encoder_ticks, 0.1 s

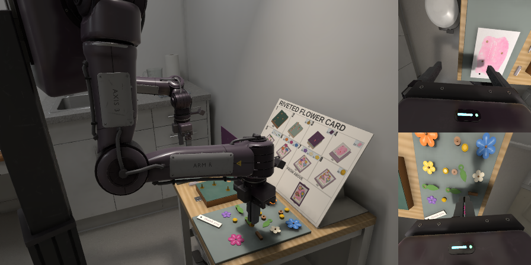R joints -13 7 21 95 -66 -77 51, 339 -317 58, 1 0 -100, -6 -100 0, 3. L joints 26 25 -38 74 -77 -55 86, 452 172 71, 0 0 -100, -31 -95 0, 110. Torso joints 919. Base. Camera -127 -729 567, 55 75 -37, 79 -61 -6
1899,2132,2284,3130,1293,1169,2623,3,2340,2331,1618,2887,1169,1427,3029,110,919,0,0,2048

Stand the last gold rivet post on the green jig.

1928,2115,2206,3130,1344,1127,2654,3,2340,2331,1618,2887,1169,1427,3029,110,919,0,0,2048
